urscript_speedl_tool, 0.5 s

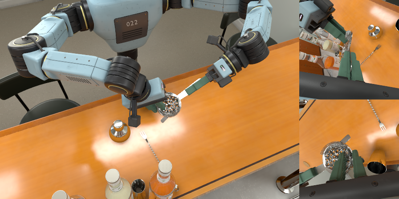R 30 595 388, 42 89 18, -90 43 -5, 15. L 124 561 426, -80 50 -34, 21 76 61, 1. Camera 1841, 1 82 57, 100 -1 0

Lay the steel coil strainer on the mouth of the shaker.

speedl(in_tool([-0.001, 0.000, 0.001, 0.00, -0.01, 0.01]), a=5) # right
rq_move(167) # right
speedl(in_tool([0.000, 0.000, 0.000, 0.00, 0.00, 0.00]), a=5) # left
rq_move(255) # left
